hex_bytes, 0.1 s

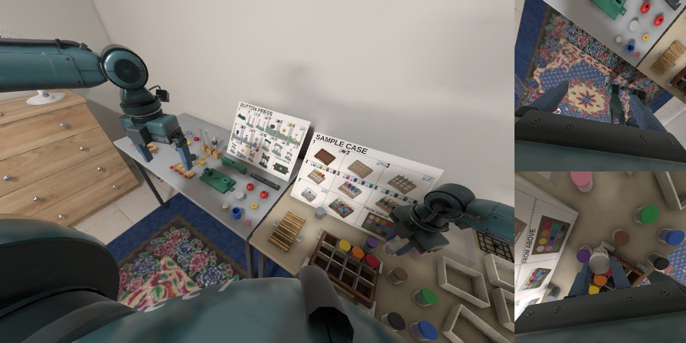R 409 503 226, 0 100 -1, 16 -1 -99, 34. L -230 278 341, 0 100 0, 96 0 -28, 110. Base. Head 16 43. Camera 1406, 0 68 73, 100 0 0

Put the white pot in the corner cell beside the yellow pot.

6DD7607FD800800800FFF800800800800800800000800800800800800
